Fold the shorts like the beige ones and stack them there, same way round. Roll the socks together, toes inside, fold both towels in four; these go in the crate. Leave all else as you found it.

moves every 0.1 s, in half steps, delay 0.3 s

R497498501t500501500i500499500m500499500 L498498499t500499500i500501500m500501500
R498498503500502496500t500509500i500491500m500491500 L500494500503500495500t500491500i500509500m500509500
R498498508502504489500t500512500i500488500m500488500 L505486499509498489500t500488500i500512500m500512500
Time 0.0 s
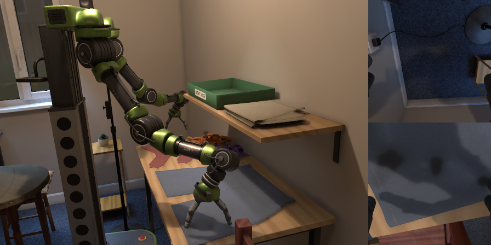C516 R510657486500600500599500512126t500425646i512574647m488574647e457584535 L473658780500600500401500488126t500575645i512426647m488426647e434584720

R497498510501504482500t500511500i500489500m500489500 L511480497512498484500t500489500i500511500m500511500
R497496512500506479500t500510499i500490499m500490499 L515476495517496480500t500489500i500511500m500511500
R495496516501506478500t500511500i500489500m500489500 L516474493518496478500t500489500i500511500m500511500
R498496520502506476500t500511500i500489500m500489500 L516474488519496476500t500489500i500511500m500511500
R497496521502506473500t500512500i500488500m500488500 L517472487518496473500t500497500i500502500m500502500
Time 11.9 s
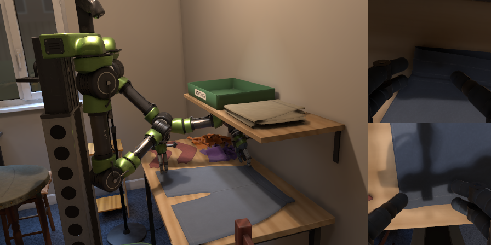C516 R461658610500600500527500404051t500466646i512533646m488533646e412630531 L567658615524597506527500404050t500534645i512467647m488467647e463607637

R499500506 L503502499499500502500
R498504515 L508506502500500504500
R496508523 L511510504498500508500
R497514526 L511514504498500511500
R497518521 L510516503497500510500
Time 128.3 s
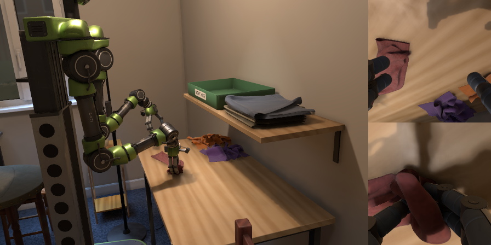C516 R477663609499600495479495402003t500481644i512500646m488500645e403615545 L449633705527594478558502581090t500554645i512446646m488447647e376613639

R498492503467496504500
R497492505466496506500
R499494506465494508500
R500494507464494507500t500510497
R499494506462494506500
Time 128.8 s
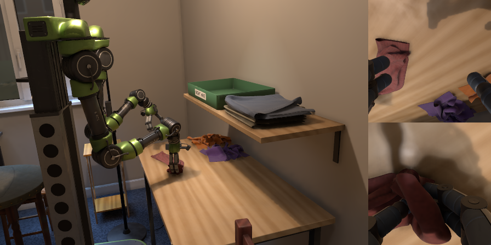C516 R477662610496596473483473405002t500481644i512500646m488501646e410614552 L449633706527594478559502581090t500554645i512446646m488447647e376613639

R499494506460494505500m500492496
R499496506460494505500
R499498506460494505500t500510497
R499498506460494505500
R498498503460494505500
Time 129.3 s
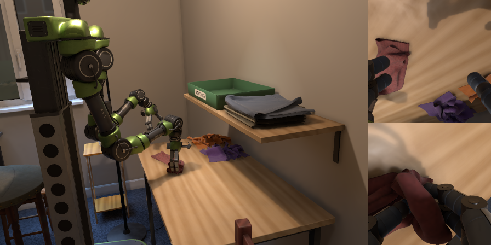C516 R477660611493585447489447416002t500482644i512500646m488501646e418611562 L449633706527594478558502581090t500554645i512446646m488447647e376613639

R498500503460494505500i500490495
R498500503461496503500
R498498503463496504500
R498494503464494502500
R498490503467494501500
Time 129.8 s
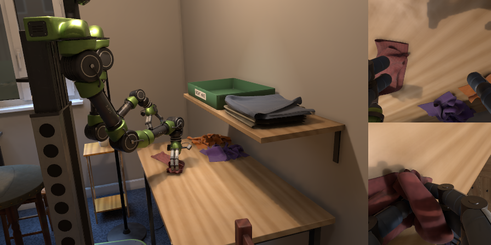C516 R477660611493565424494424436002t500482644i512501646m488501646e425606574 L449633706527594478558502581090t500554645i512446646m488447647e376613639

R498488503468494502500
R497488501471496502500
R497488501471496502500t500498501i500499499m500500501
R499490502474496501500t500503500i500495498m500496499
R499490502477496500500t500508498i500492496m500492496
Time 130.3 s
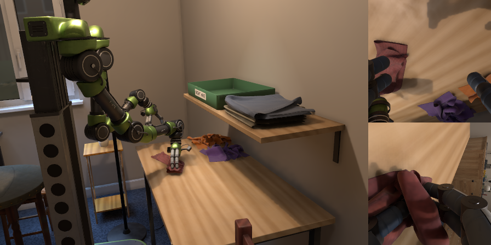C516 R477658612496543410498410457002t500483644i512501646m488501646e430600585 L449633706527594478558502581090t500554645i512446646m488447647e376613639

Rt500511496i500489495m500490495
Rt500499500i500499499m500498499
R498498496t500504499i500495498m500495498
Rt500509497i500491496m500491496
Rt500512496i500490495m500490495
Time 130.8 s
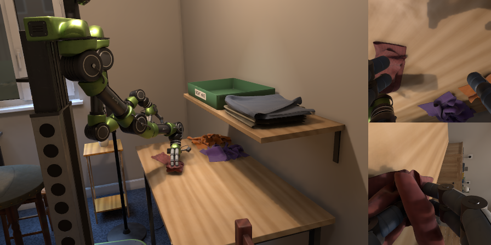C516 R477656613498527404499404473002t500483644i512501647m488501647e433593594 L449633706527594478558502581090t500554645i512446646m488447647e376613639

Rt500511496i500490495m500490495
hold
Rt500499500i500498499m500499499
Rt500504499i500495498m500495498
Rt500509497i500491496m500491496
Rt500512496i500490495m500489495
Rt500511496m500490495
Ri500490495
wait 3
R498496499i500491495m500491495
R498494499t500505498i500501498m500501498
R500492500t500497500i500515500m500515500
R499492502t500493501i500521500m500521500
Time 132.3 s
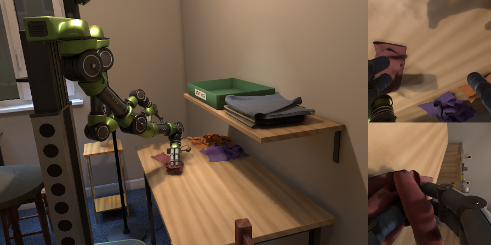C516 R477656612498527404499404473001t500482644i512501647m488500647e433593594 L449633706527594478558502581090t500554645i512446646m488447647e376613639

R499490502t500491502i500522500m500522500
R498490503i500513500m500514500
R498492503t500498500m500506500
R498492503i500501500
R499494506
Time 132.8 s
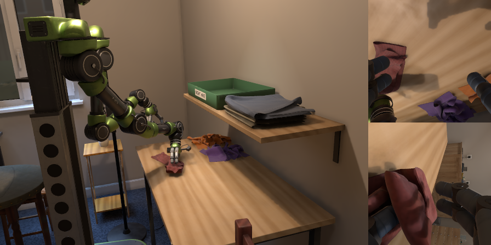C516 R477655613498527404499404473024t500477645i512518646m488518646e433593594 L449633706527594478558502581090t500554645i512446646m488447647e376613639

R499494506
R499494509
R498494511
R499494513500500500500
R499494513
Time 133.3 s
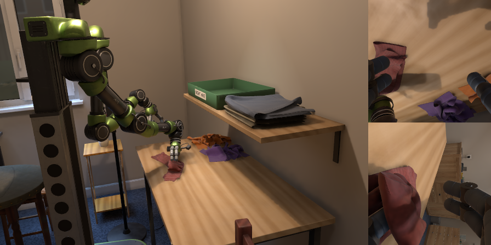C516 R477653614498527404499404473032t500475645i512524646m488524646e434592595 L449633706527594478558502581090t500554645i512446646m488447647e376613639

R498494515
R499492518
R498490520
R500488521
R500486521
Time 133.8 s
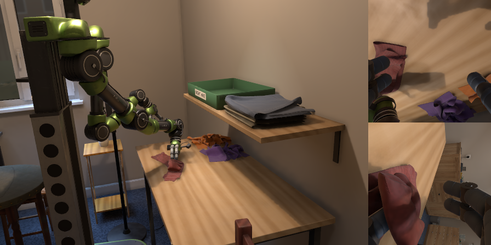C516 R477652617498527404499404473032t500475645i512524646m488524646e435589598 L449633706527594478558502581090t500554645i512446646m488447647e376613639

R500486521
R498486520
R499488518
R498490511
R500494504
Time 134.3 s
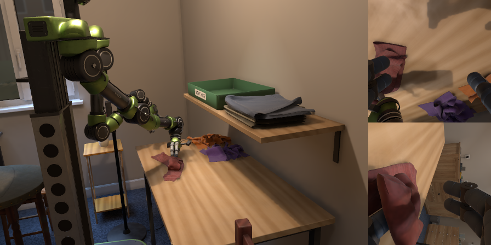C516 R477650622498527404499404473032t500475645i512524646m488524646e437583604 L449633706527594478558502581090t500554645i512446646m488447647e376613639

hold
hold
hold
hold
hold
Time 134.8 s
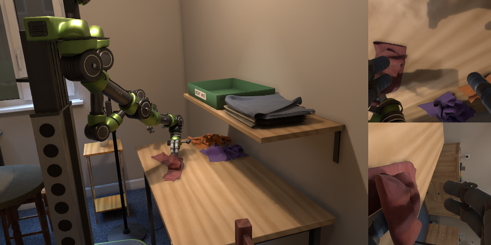C516 R477649625498527404499404473032t500475645i512524646m488524646e438579607 L449633706527594478558502581090t500554645i512446646m488447647e376613639

hold
R498498496
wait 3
R498498492505502499500t500495500i500505500m500505500
R497496482513506498500t500491500i500509500m500509500
R496494472519508499500
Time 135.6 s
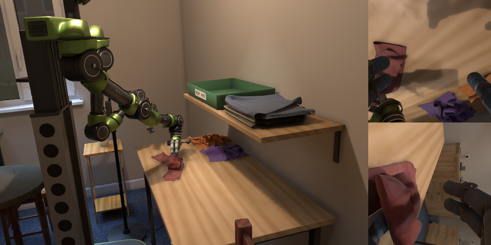C516 R477649625498527404499404473032t500475645i512524646m488524646e438579607 L449633706527594478558502581090t500554645i512446646m488447647e376613639

R496494467522510499500
R496494467524510498500
R496496467524510498500
R496496467527508497500
R494496466530506497500
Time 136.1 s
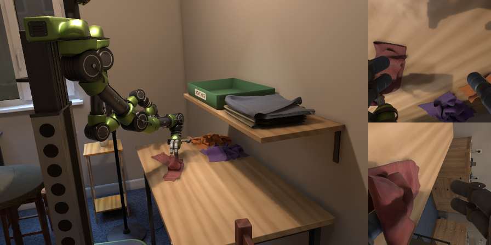C516 R477648621493538408497407462049t500467645i512533647m488533646e434591597 L449633705527594478559502581090t500554645i512446646m488447647e376613639

R495498465533504496500
R495502465533502496500
R495506465534502497500
R495508465535500495500
R495510465537500496500
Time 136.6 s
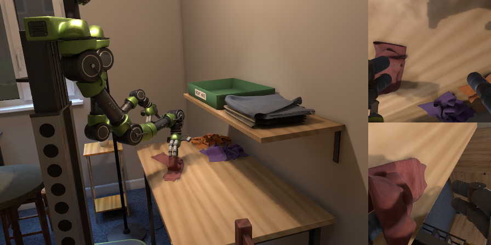C516 R476648615490557419493418443050t500466645i512533646m488533646e429602582 L449633706527594478559502581090t500554645i512446646m488447647e376613639

R495512465538500494500
R494514466538500494500
R494514466538500494500
R493518464537500496500
R493520464535500495500
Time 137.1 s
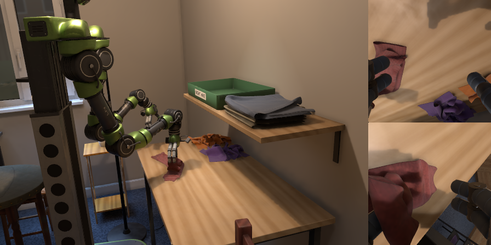C516 R475651608492578437490437423050t500466645i512533646m488533646e422609568 L449633706527594478559502581090t500554645i512446646m488447647e376613639

R492522465535500495500
R493522468535500495500
R496522472535500495500
R497520477533500496500
R496516484531500495500
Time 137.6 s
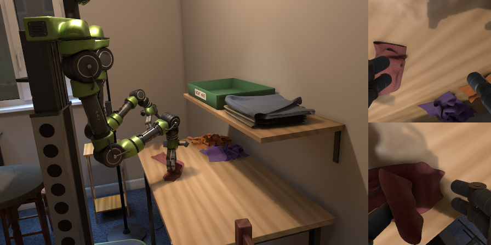C516 R474656601495592461489461409050t500466645i512533646m488533646e412614553 L449633706527594478559502581090t500554645i512446646m488447647e376613639

R497514489528500496500
R498512492528500496500
R499508495527500497500
R497506494525500496500
R498504496521500496500
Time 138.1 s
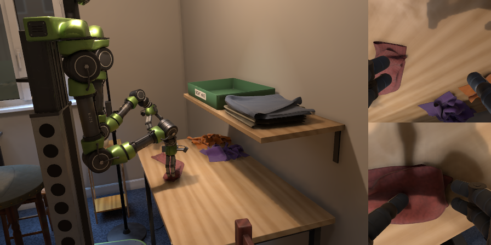C516 R474660598498599484488484402050t500466645i512533646m488533646e402615544 L449633705527594478558502581090t500554645i512446646m488447647e376613639

R498504496514500496500
hold
hold
hold
hold
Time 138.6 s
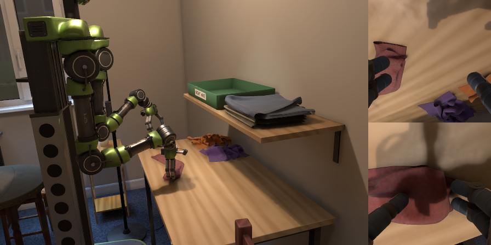C516 R474661598500600499488499401050t500466645i512533646m488533646e396615541 L449633705527594478559502581090t500554645i512446646m488447647e376613639

hold
R497500501
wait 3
R500490504503500499500
R500482507504500500500
R500472507507500500500
R500468504509500501500
